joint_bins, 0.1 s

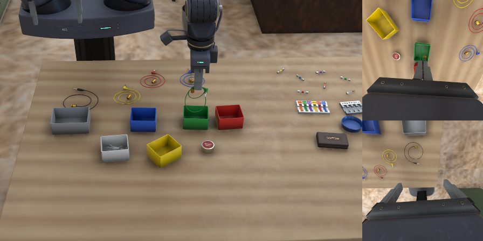R joints -23 28 7 92 -22 71 38, 441 -63 231, 0 0 -100, 0 -100 0, 110. L joints 12 58 16 42 -34 81 -95, 653 305 132, 0 0 -100, -99 12 0, 2. Torso joints 504. Camera 1771 104 942, -76 11 -64, 12 99 2

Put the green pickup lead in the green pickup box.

128 128 128 128 128 128 128 255 128 128 128 128 128 128 128 0 128
